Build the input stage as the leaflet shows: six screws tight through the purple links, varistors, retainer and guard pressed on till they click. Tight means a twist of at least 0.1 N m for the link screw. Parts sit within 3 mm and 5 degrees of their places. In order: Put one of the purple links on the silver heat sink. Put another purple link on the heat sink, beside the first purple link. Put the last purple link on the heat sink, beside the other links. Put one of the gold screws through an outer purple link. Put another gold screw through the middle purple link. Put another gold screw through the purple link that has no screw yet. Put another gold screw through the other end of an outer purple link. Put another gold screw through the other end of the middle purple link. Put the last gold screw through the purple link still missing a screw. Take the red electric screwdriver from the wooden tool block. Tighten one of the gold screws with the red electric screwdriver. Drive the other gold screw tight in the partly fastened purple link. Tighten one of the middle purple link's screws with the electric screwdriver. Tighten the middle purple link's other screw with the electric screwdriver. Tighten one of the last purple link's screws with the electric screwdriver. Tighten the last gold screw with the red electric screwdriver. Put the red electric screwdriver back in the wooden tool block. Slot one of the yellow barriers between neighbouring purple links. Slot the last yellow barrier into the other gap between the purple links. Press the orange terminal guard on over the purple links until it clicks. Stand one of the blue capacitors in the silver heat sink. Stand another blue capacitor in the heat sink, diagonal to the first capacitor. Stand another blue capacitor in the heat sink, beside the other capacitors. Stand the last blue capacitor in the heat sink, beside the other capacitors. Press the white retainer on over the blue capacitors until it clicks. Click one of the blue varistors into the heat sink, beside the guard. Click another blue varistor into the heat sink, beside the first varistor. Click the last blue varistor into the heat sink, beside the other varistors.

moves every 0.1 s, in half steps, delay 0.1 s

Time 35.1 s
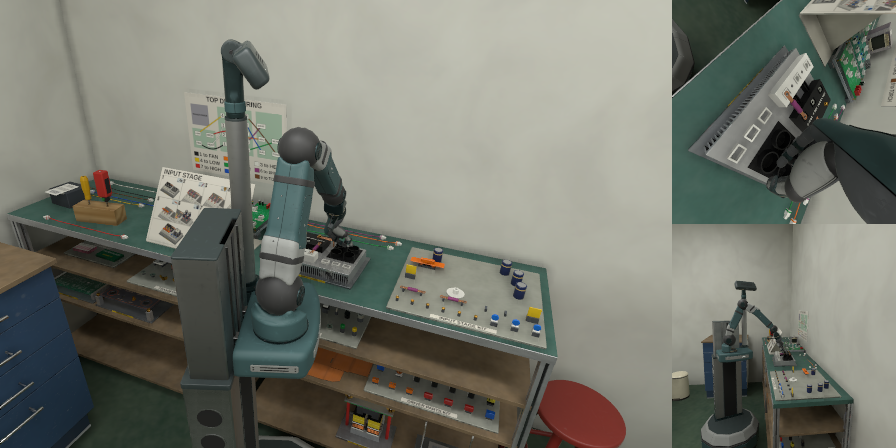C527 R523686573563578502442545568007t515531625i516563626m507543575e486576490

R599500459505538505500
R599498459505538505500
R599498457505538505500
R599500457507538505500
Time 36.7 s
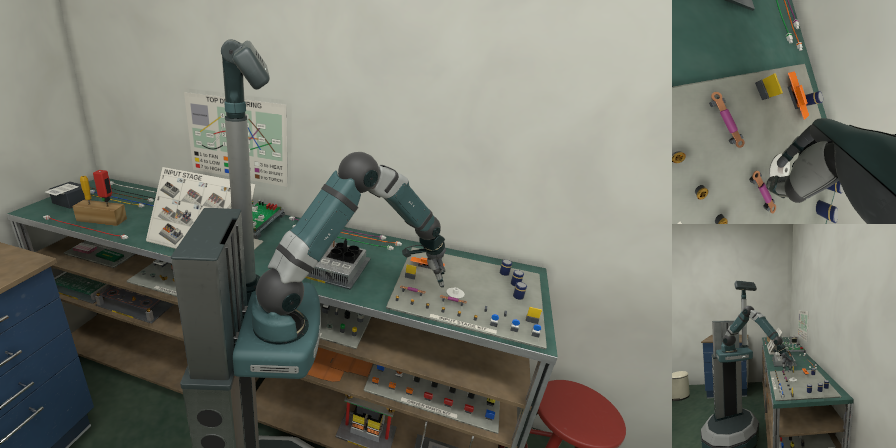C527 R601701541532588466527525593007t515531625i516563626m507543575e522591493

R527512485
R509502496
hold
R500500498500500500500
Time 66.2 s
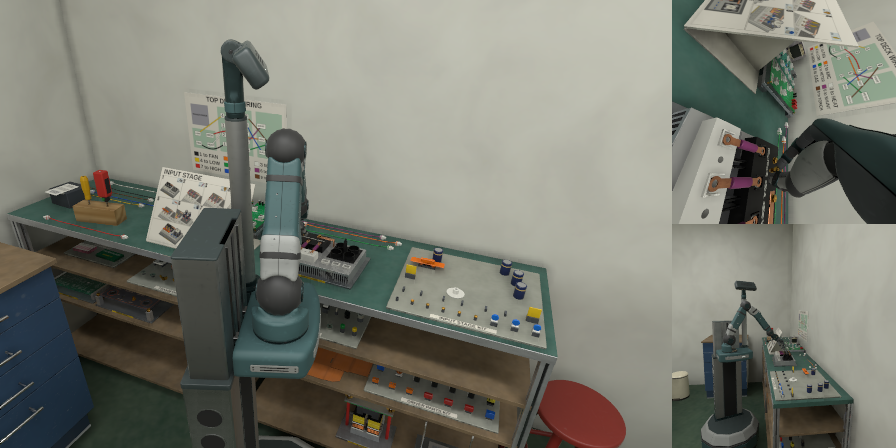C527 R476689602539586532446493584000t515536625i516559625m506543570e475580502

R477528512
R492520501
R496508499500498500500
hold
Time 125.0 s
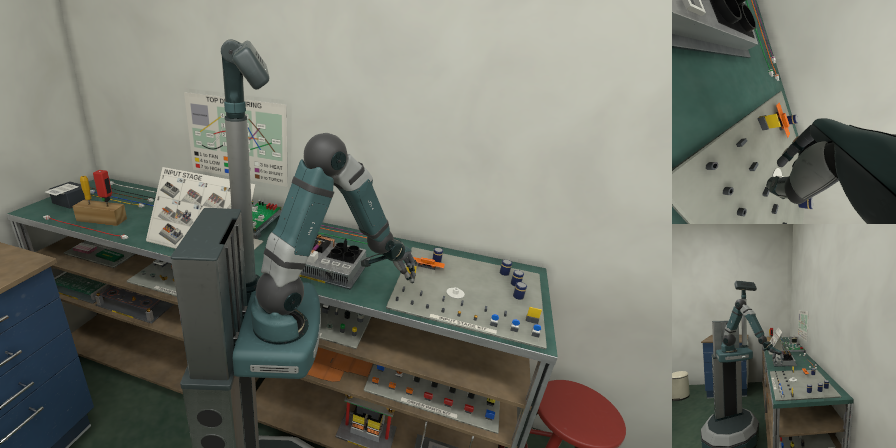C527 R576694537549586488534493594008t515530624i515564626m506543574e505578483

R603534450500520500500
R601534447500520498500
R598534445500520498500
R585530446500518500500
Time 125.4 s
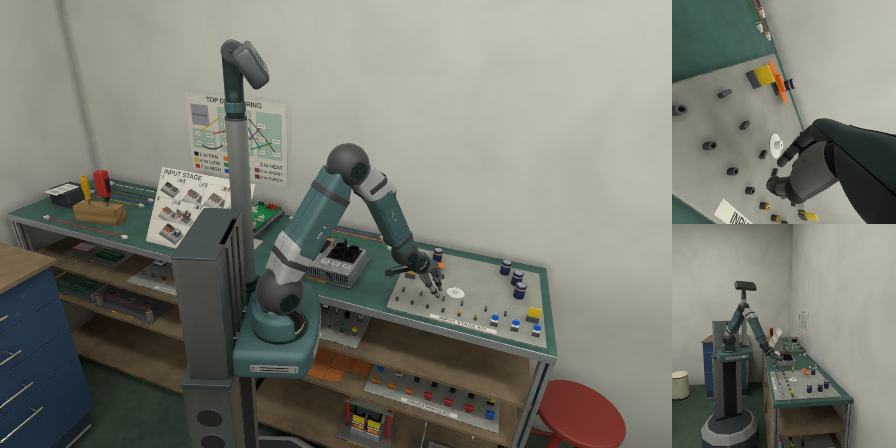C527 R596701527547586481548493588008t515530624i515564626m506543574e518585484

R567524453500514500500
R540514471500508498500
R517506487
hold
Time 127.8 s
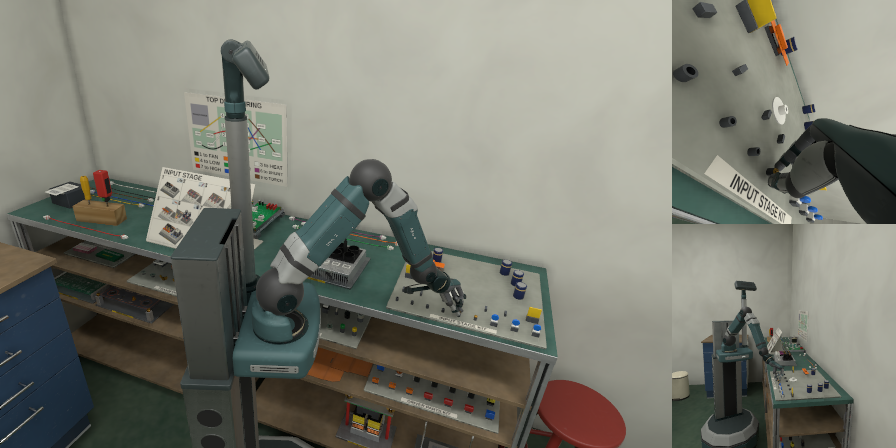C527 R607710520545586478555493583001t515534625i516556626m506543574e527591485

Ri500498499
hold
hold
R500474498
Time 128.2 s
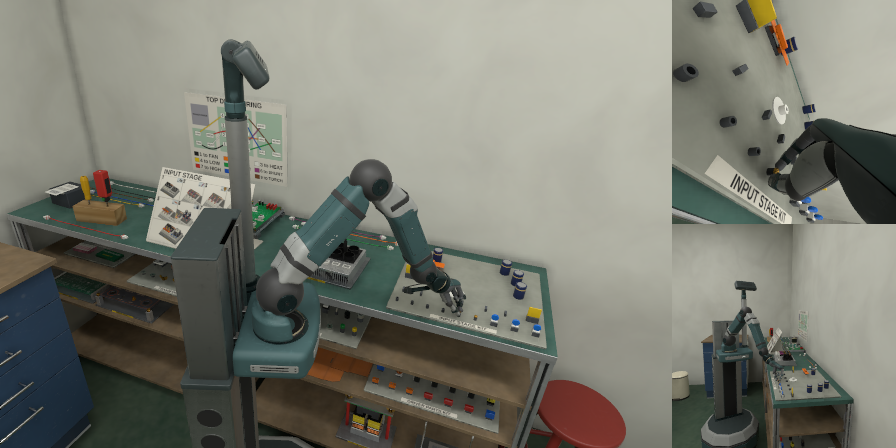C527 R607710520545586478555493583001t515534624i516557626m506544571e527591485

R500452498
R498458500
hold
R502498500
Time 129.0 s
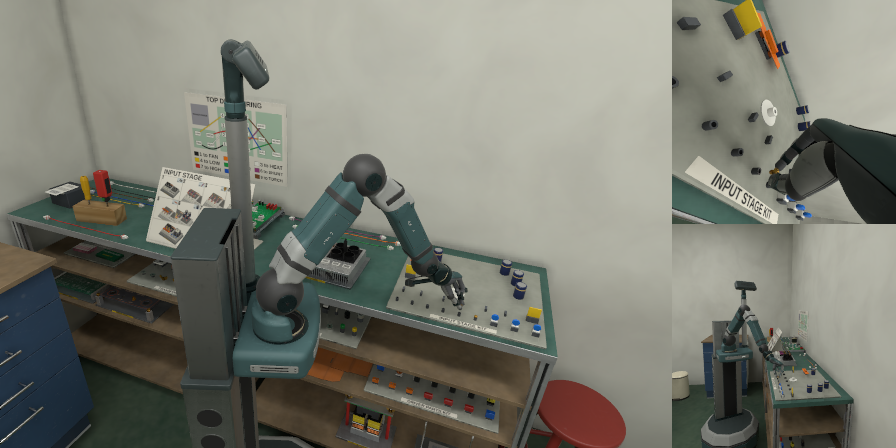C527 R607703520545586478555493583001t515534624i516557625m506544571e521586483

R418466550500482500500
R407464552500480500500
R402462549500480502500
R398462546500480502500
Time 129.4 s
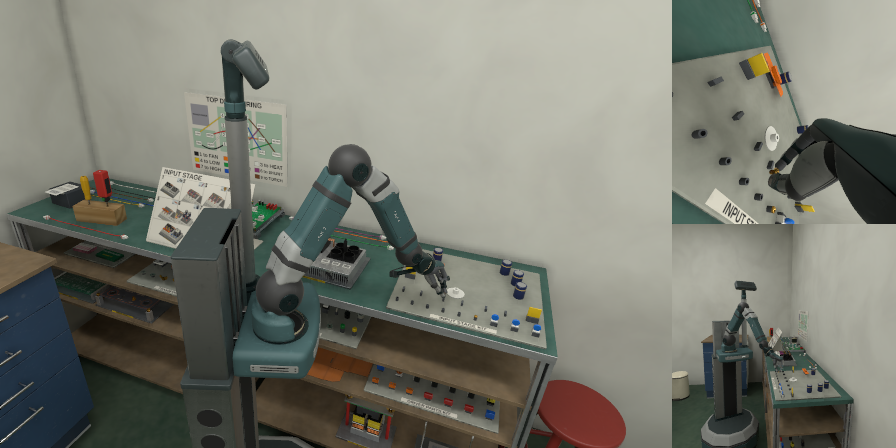C527 R590696530548586483544493590001t515534624i516557625m506544571e509580483

R396464546500478502500
R396470548500478500500
R395478552500476500500
R394484556500474502500t501503500m500500499
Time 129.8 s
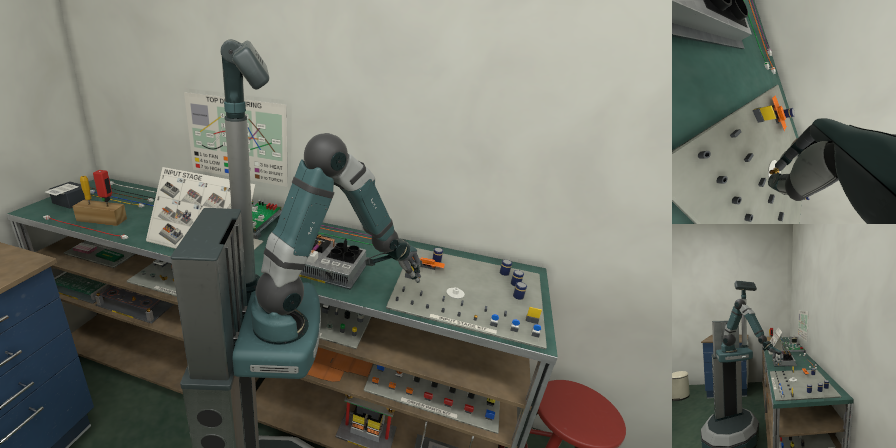C527 R570689539550586491530493595001t515534624i516557625m506544571e496574479

R394492558500472502500
R395498560500472502500
R395500560502472502500
R393500562502472502500
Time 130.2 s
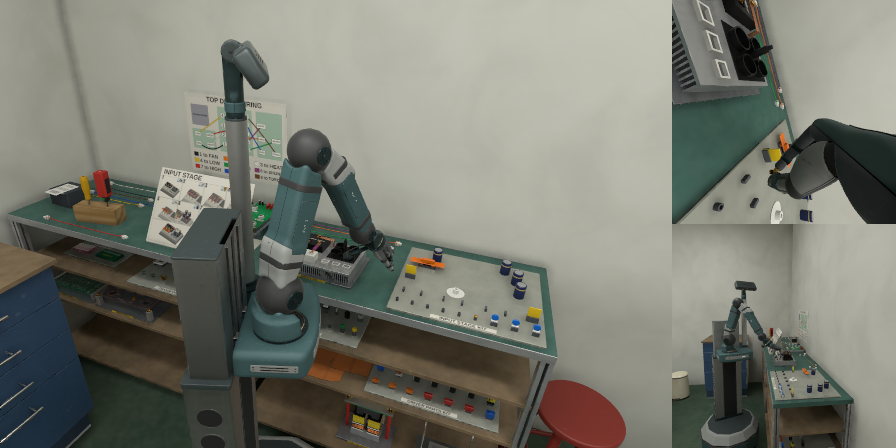C527 R550688550551586500511493599001t515535625i516557626m506544571e489573479

R393500562500470502500
R393500562500470502500
R390500557500470502500
R389500553502470500500
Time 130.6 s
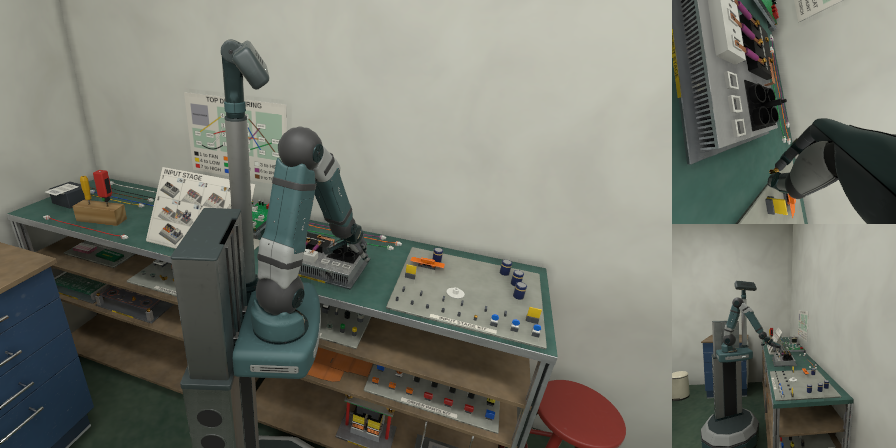C527 R530688562550586510491494599001t515535625i516557626m506544571e485572480

R385502548502470500500
R384502544500470502500
R381500537500470502500
R380500535500470502500
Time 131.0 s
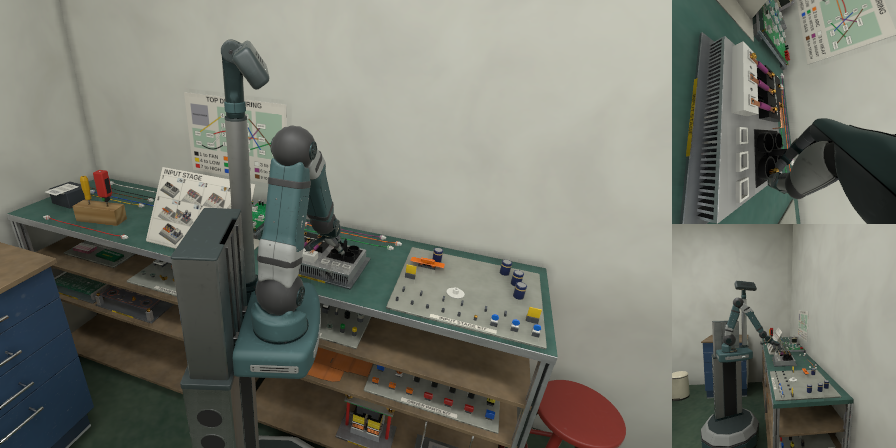C527 R508688571547586520471494595001t515535625i516557626m506544571e481572482

R381500537502470502500
R385502540502472502500
R395506540502476502500
R410514534500480502500
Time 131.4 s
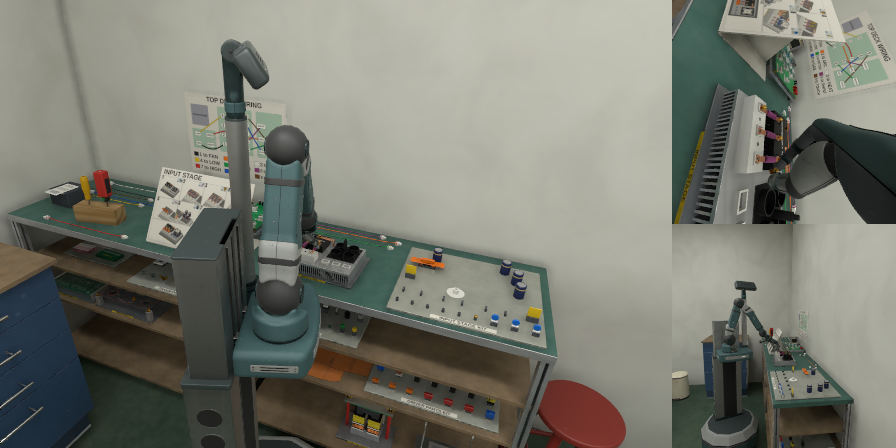C527 R486688579542586529453493588001t515535625i516557626m506544571e477573486

R443524522500488502500
R472528509500494500500
R490520500
R496508499
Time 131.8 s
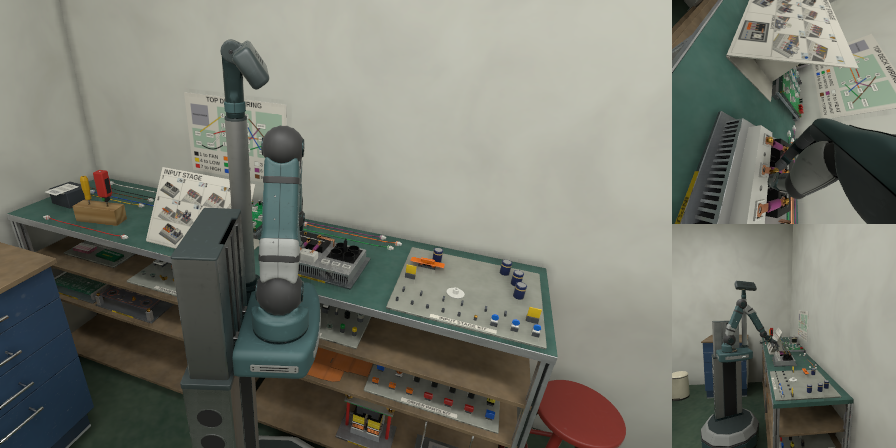C527 R477692583539586532446493584001t515535625i516557626m506544571e475575492

hold
hold
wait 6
R500502500
R500504500
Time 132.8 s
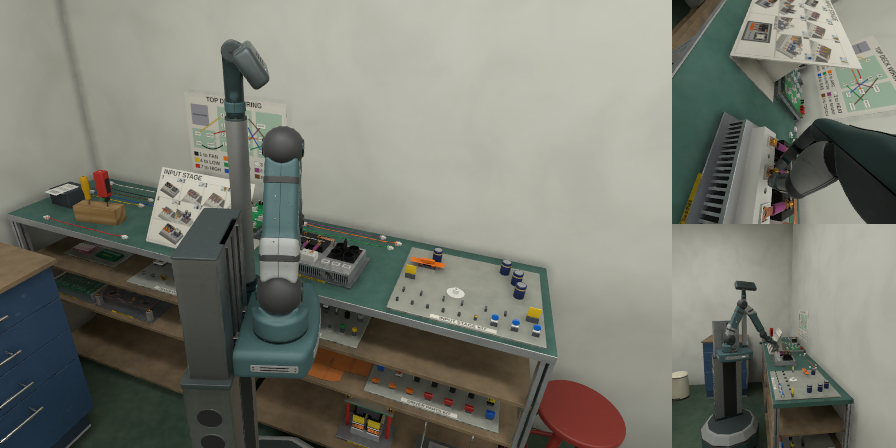C527 R476693583539586532446493584001t515535625i516557626m506544571e475576492

R500506500
R500506500
R500506500
hold
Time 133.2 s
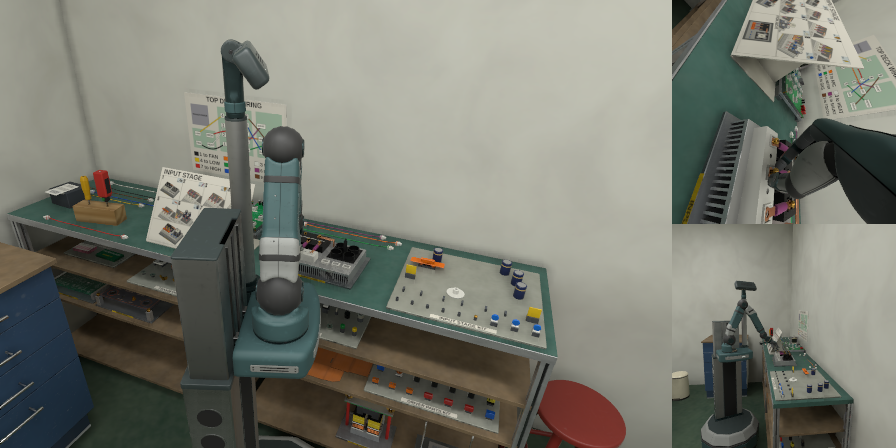C527 R476694583539586532446493584001t515535625i516557626m506544571e475576493

hold
hold
hold
hold
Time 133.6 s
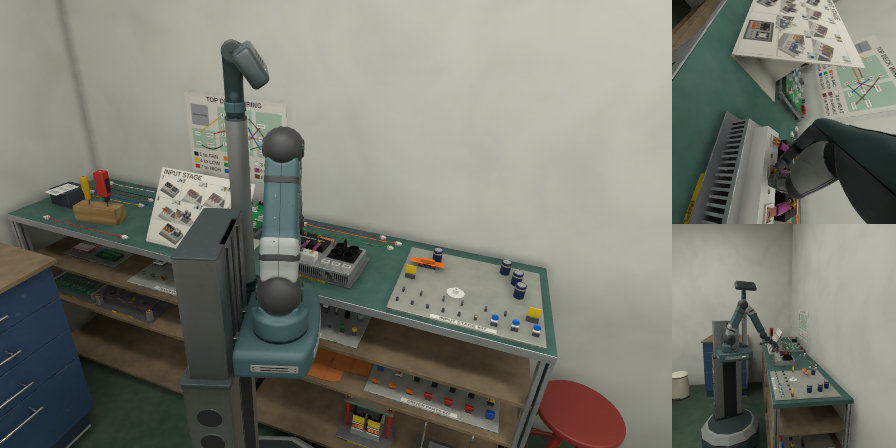C527 R476694583539586532446493584001t515535625i516557626m506544571e475576494

hold
Rt500501500i500499500
Rt500499500i500499500
Rt500498500i500502500
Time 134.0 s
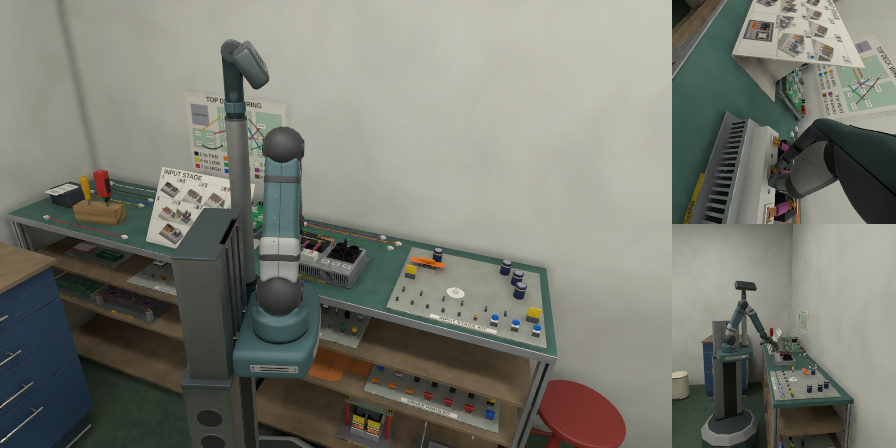C527 R476694583539586532446493584001t515535625i516557626m506544571e475576494

Rt500495500i499504500
Rt500495500i499505500
hold
hold
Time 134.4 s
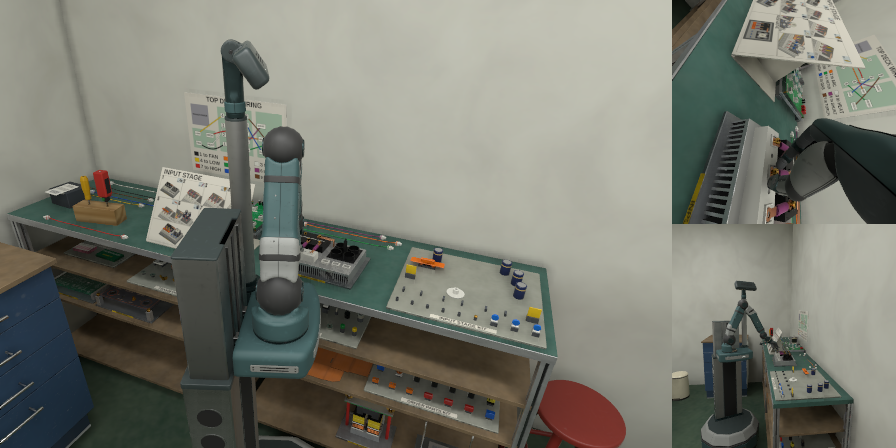C527 R476694583539586532446493584007t515530625i515561626m506544571e475576494

hold
Rt500501500m500500501
Rm500500502
Rm500500502
Rm500500502
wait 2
R509480496500502500500i500501500m500500501
R522464490500506500500
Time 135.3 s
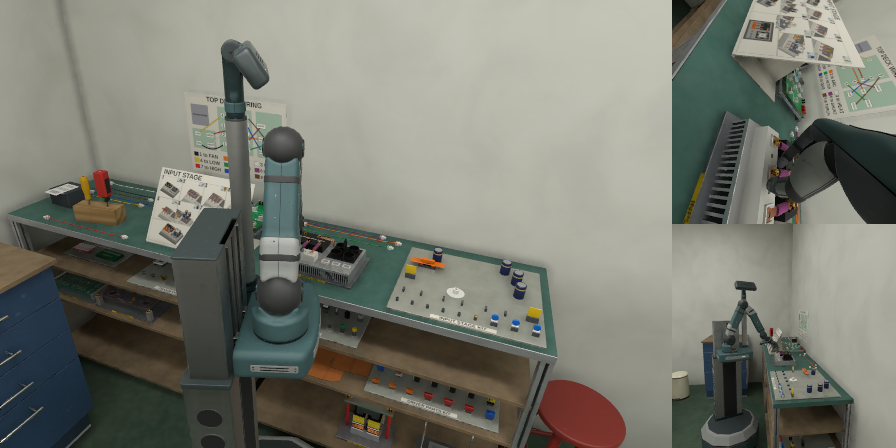C527 R476694583539586532446493584008t515530625i515563626m506544573e475576492

R553470477500514500500
R584488465500520500500
R603498462500526500500
R609500461500528500500
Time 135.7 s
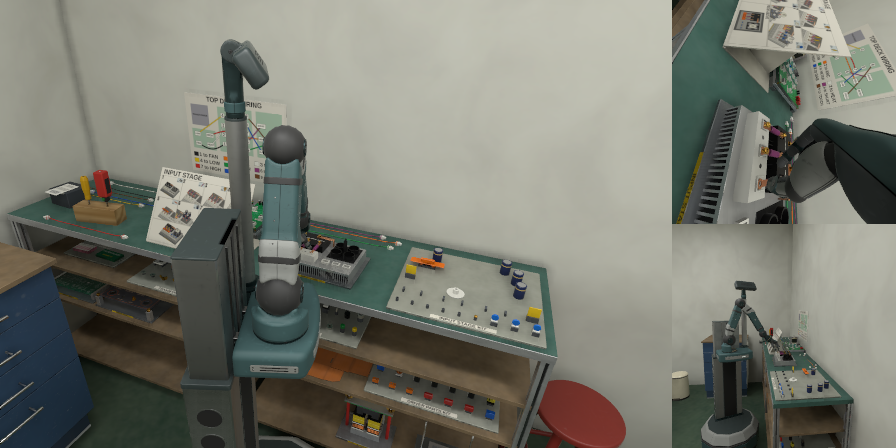C527 R488689577542586528455493589008t515530625i515564626m506544574e478573485

R612500464500528500500
R616500466500528498500
R614500464500528498500
R613500460500530500500
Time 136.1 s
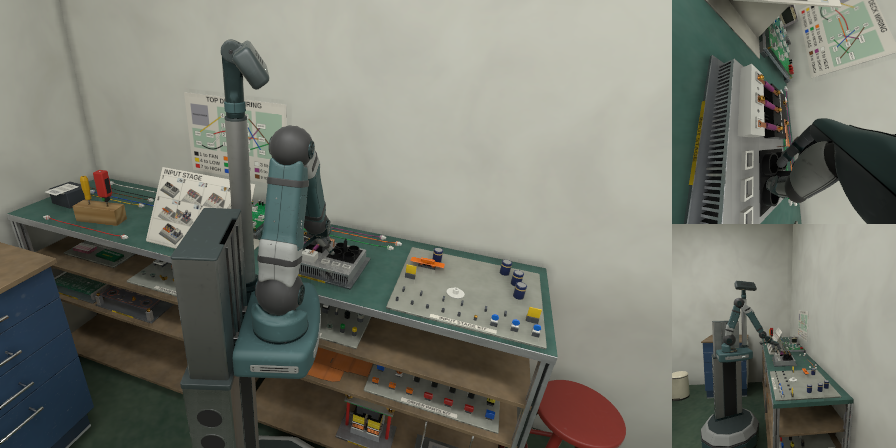C527 R510689570546586520474492596008t515530625i515564626m506544574e482573483

R612500453498530500500
R611500449498530500500
R608500443500530498500
R607500440500530498500
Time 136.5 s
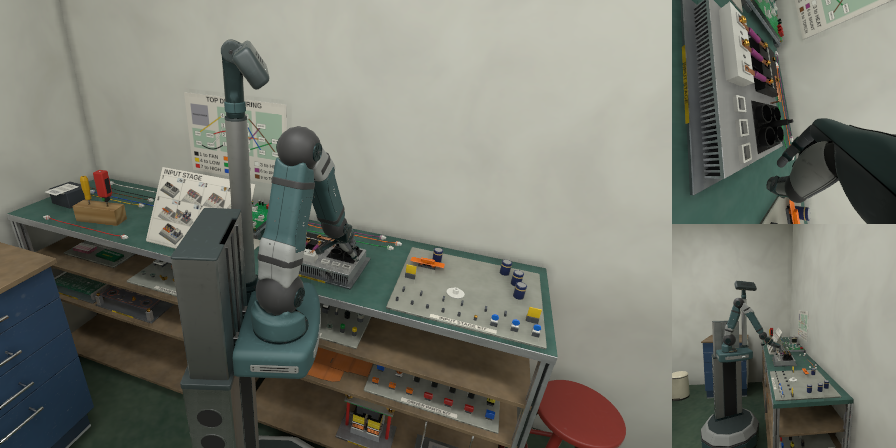C527 R531689561549587509494493600008t515530625i515564626m506544574e487573481

R605500440500528498500
R607500440498528498500
R608500443498528498500
R610500443500528500500
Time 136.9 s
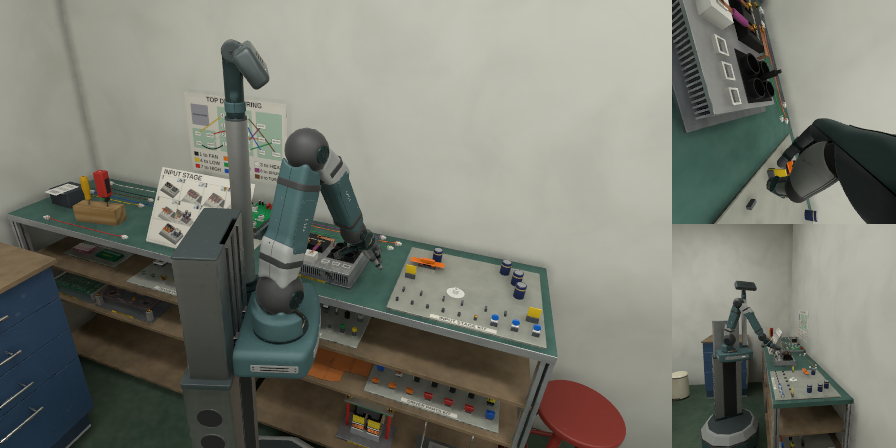C527 R551689549550586499513493599008t515530625i515564626m506544574e492573480

R610502445500528500500
R609506447500526498500
R609512449498524498500
R609518449498522498500
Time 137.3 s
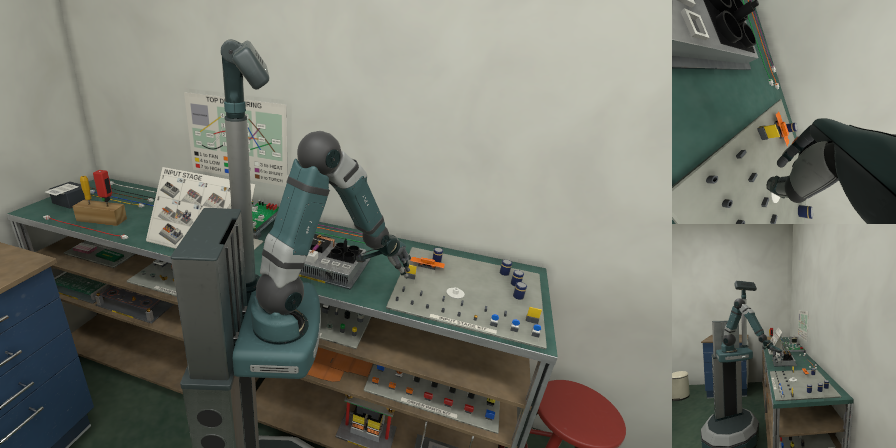C527 R572690539549587490531493595008t515530625i515564626m506544574e500576481

R609524451500522500500
R608530453500520500500
R606534452500520498500
R602534452500518498500
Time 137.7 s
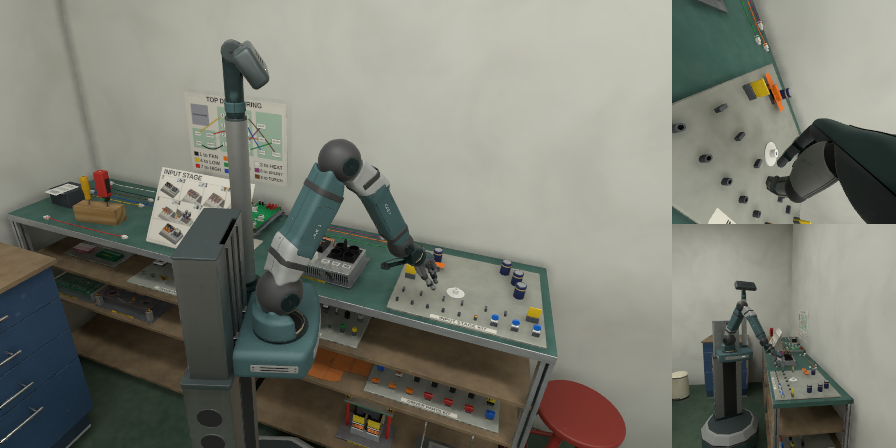C527 R593695530547587483545493589008t515530625i515564626m506544574e513582483

R599534447500518498500
R598534445500518498500
R585530446500516500500
R569524456500512500500
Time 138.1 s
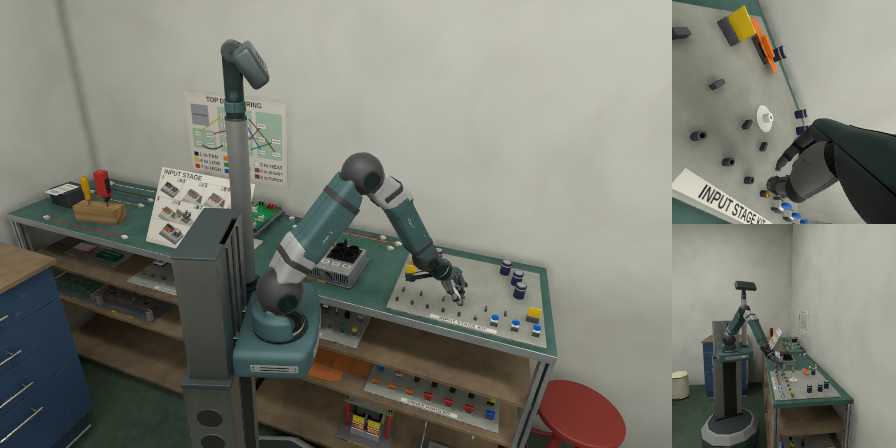C527 R612702520545587477556493582008t515530625i515564626m506544574e526590483

R540514471
R517506487500502498500
hold
hold
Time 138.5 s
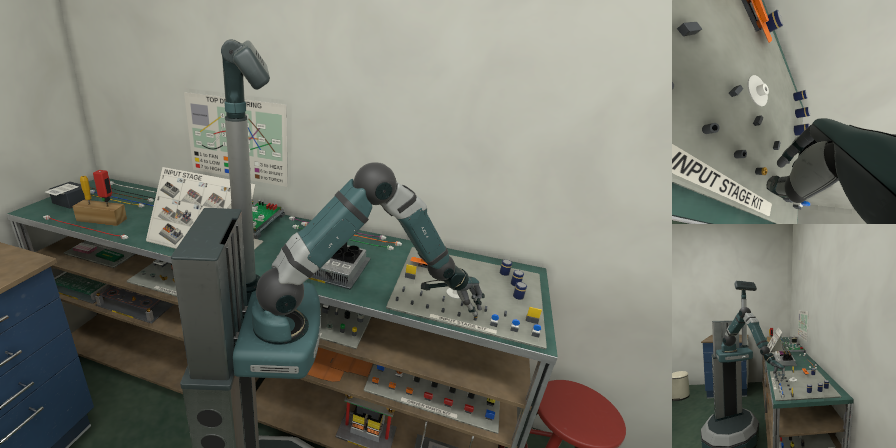C527 R619705515544586475560493580008t515530625i515564626m506544574e529592482

hold
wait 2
R500510502
R499522504
R500526502
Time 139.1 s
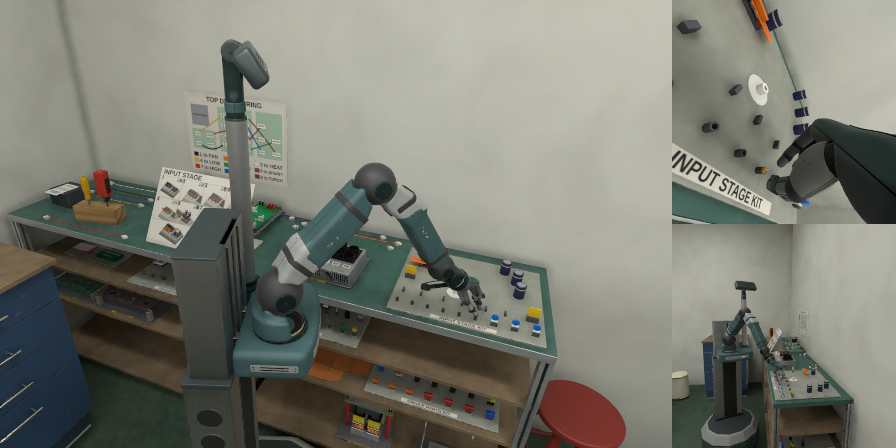C527 R619706515544586475560493580008t515530625i515564626m506544574e530593483

R500524500
R500512500
hold
hold
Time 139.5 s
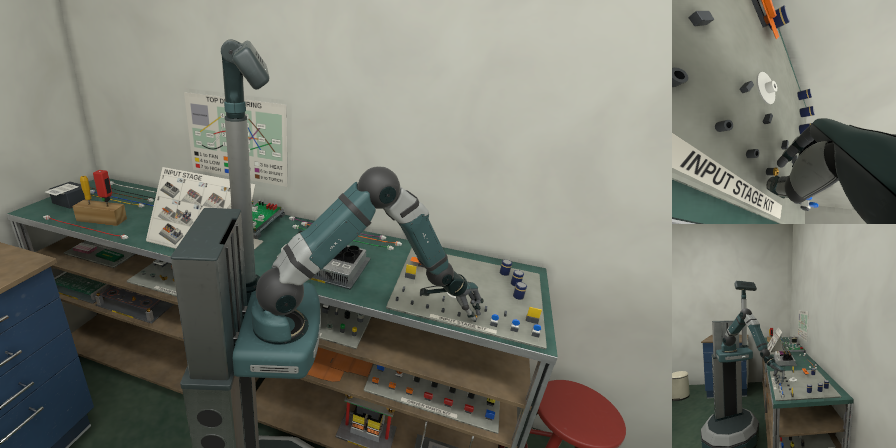C527 R619710515544586475560493580008t515530625i515564626m506544574e532595483

hold
Rt500506500i501493500
R500502500
Rt500506500i501492500
Rt500506500i501493500
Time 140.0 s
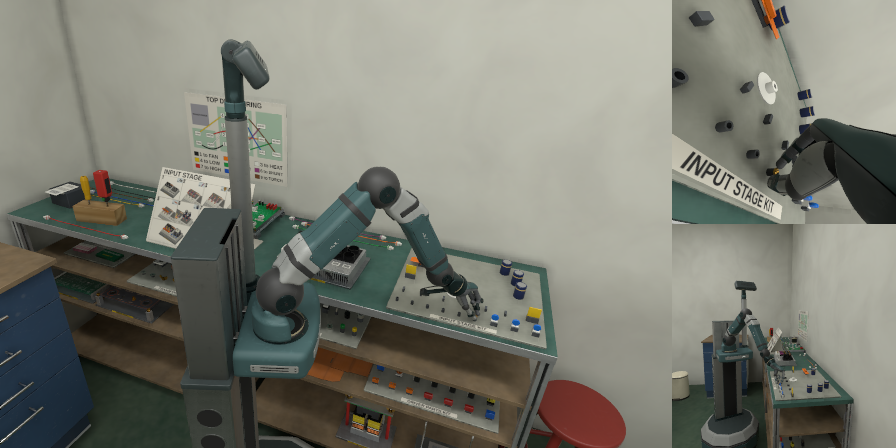C527 R619710515544586475560493580001t515535625i516558626m506544574e532595483

Rt501503499i501495498
R500500498m500500498
Rm500500497
Ri500497499
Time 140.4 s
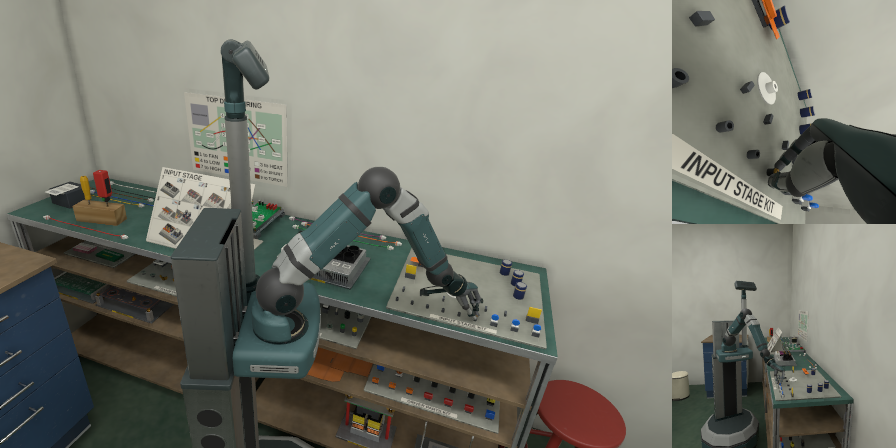C527 R619710515544586475560493580000t515535625i516557626m506544573e532595483

hold
hold
R500474500
R498452500
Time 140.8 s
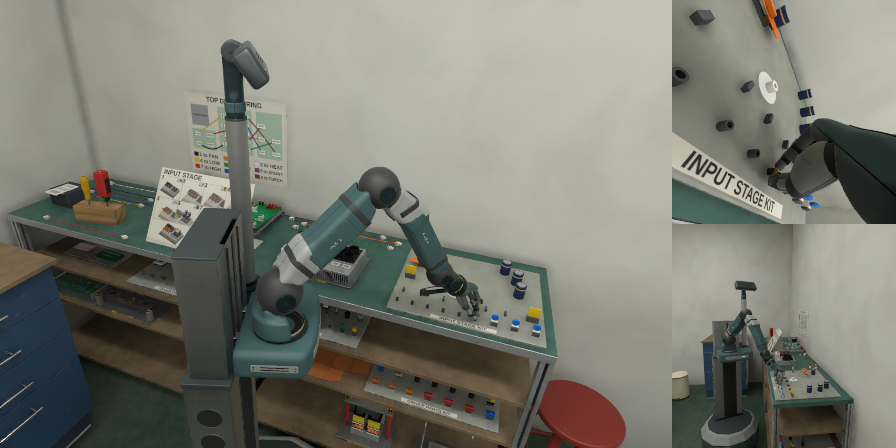C527 R619710515544586475560493580000t515535625i516557626m506544571e531594483

R498458500
hold
R502498500
hold
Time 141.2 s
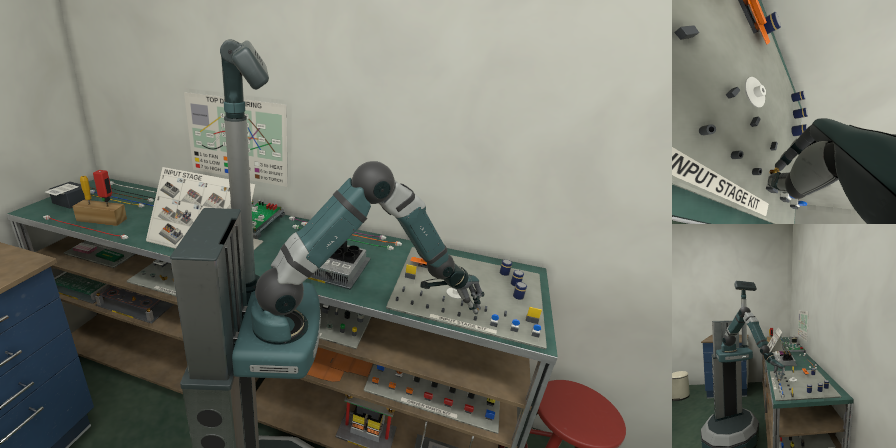C527 R619703515544586475560493580000t515535625i516557626m506544571e528591482

R496496501
R470488519500494500500
R440478538500488500500
R416466550500484500500
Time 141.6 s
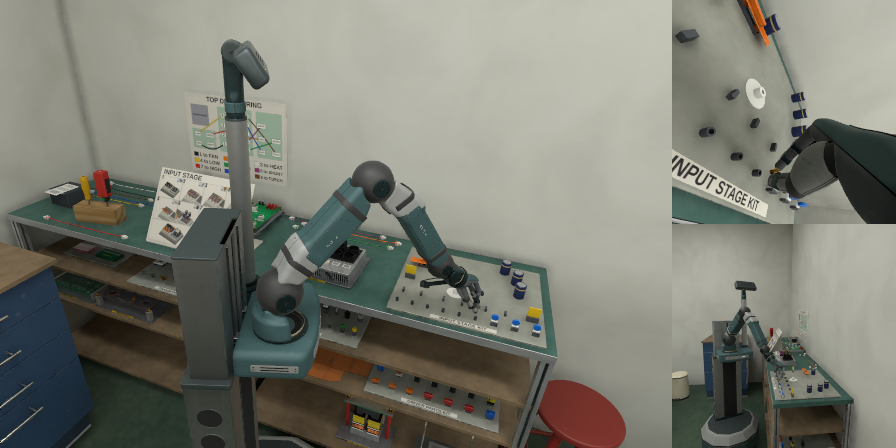C527 R616702518544586476558493581000t515535625i516557626m506544571e524588482

R407462550500482500500
R402462549500482500500
R398464548500482502500
R396466548500480502500
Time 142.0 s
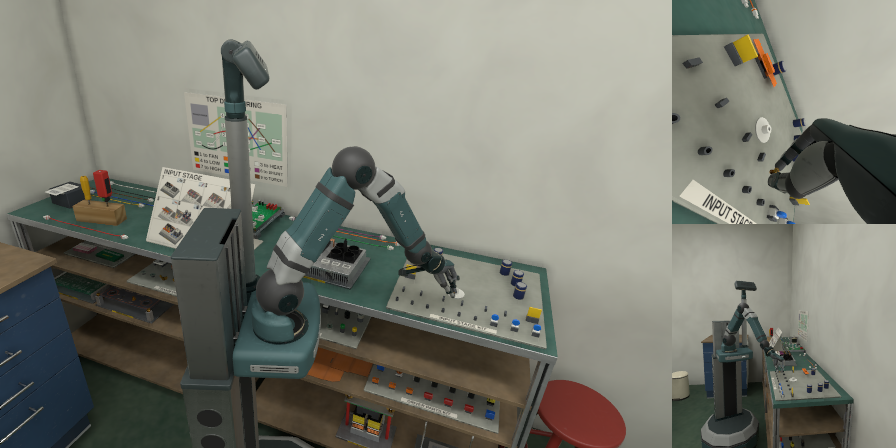C527 R597694528548586482547493588000t515535625i516557626m506544571e511580482

R396468546500480502500
R394476548500478500500
R391484549500476502500
R391492551500476502500
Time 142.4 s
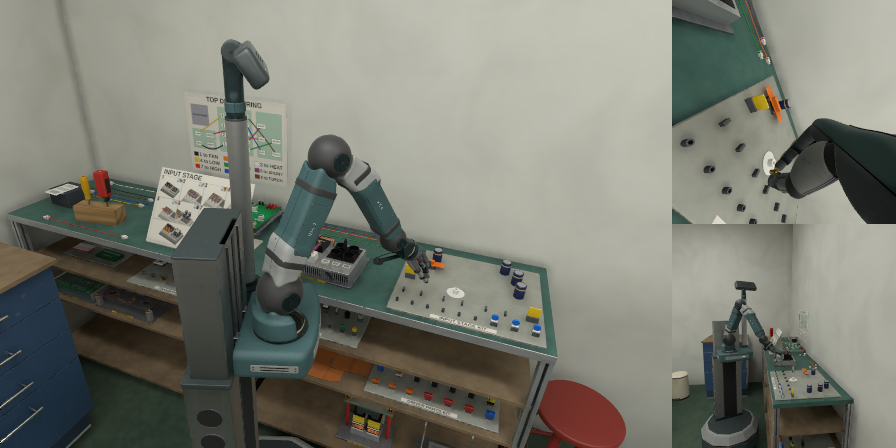C527 R576688537550586489534493594000t515535625i516557626m506544571e498575479

R393496554500474502500
R392498557502472500500
R392500559502472500500
R393500562500472502500
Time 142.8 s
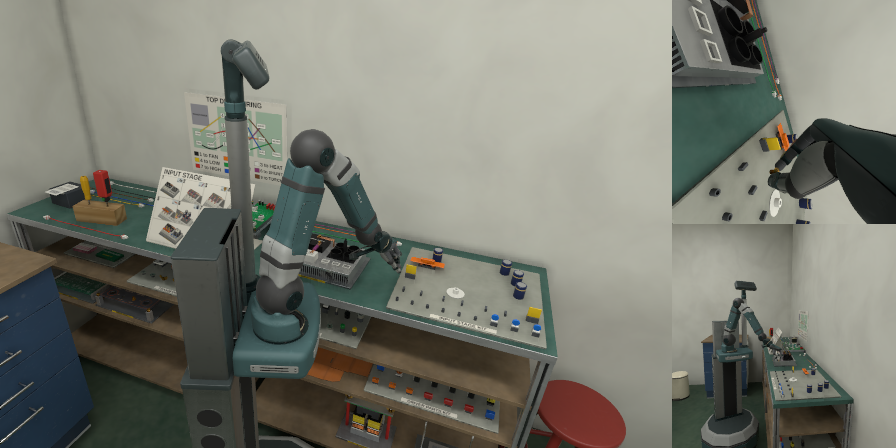C527 R555688547551586498516493598000t515535625i516557626m506544571e490573479

R395502564500470502500
R395500564500470502500
R391500561502470502500
R388500555502470502500
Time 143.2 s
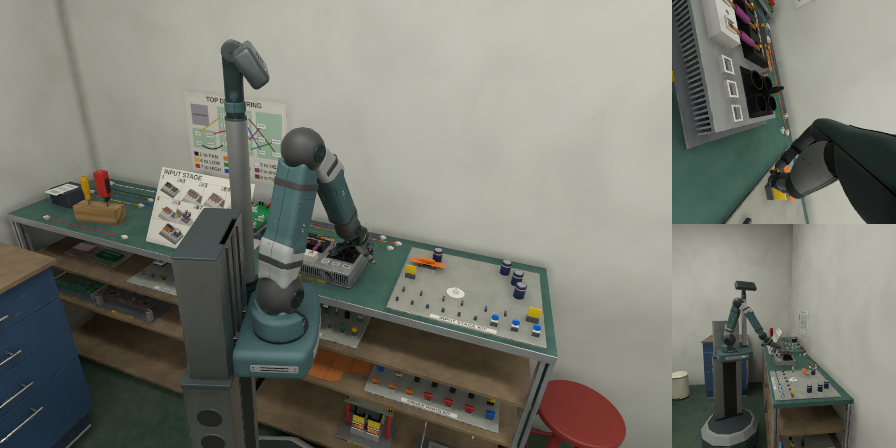C527 R535688559550586508496494600000t515535625i516557626m506544571e486572480

R385500550502470502500t499503499m500500499
R384500544500470502500
R383500542500470502500
R383500540500470502500
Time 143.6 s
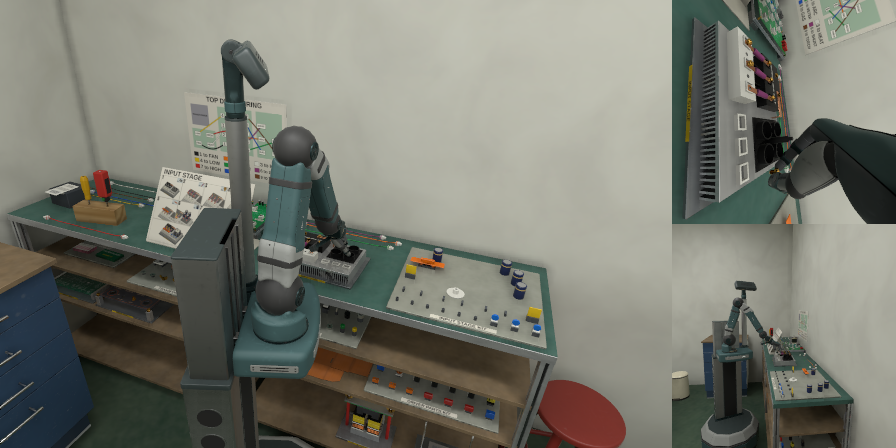C527 R513688569548586518476494597000t514535625i516557626m506544570e481572481

R385502542502470502500
R394506537502474502500
R409514532502478502500
R441524520500486502500
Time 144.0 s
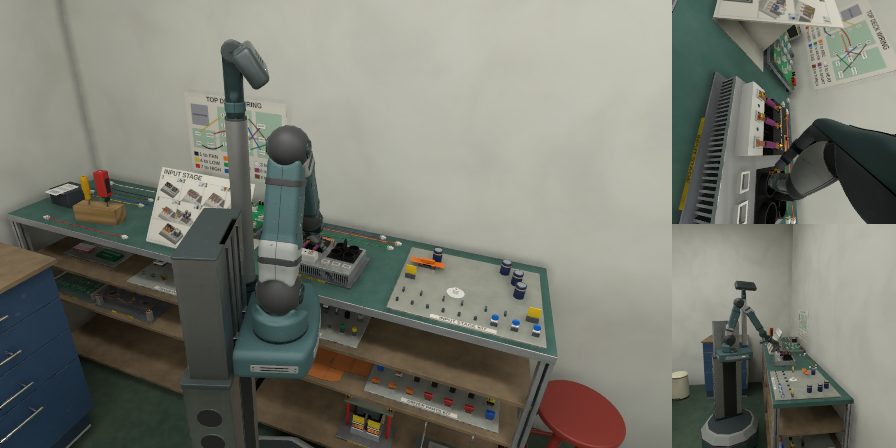C527 R493688577543586526458493591000t514535624i516557626m506544570e478573485

R472528509
R489520504
hold
hold
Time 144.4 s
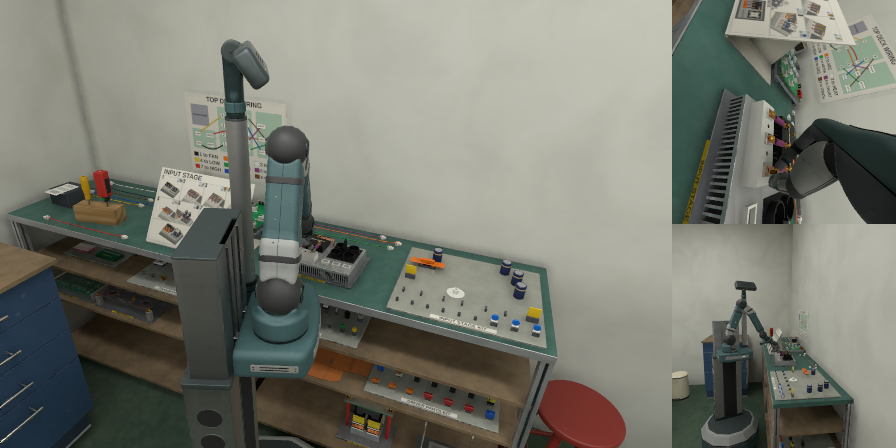C527 R487693579542587528455493589000t514535624i516557626m506544570e478575490

R498500500
Rt501504499
hold
hold
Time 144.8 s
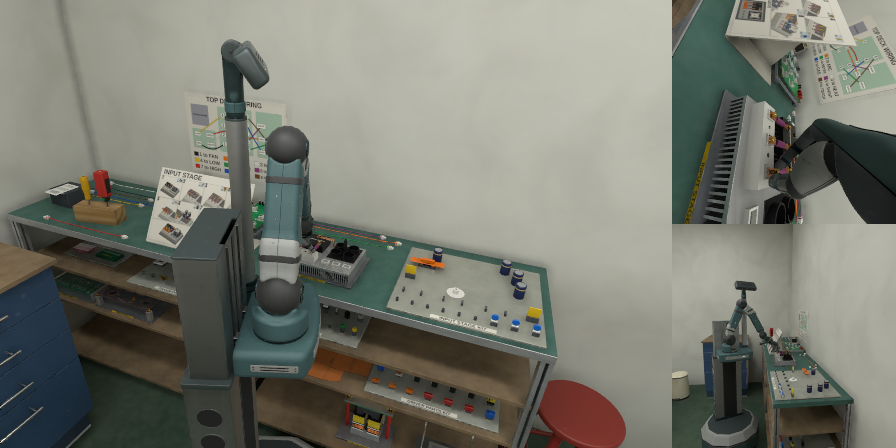C527 R487693579541587528454493589000t514535624i516557626m506544570e478575490

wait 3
R502500500
R502502500
R502504500
R500504500
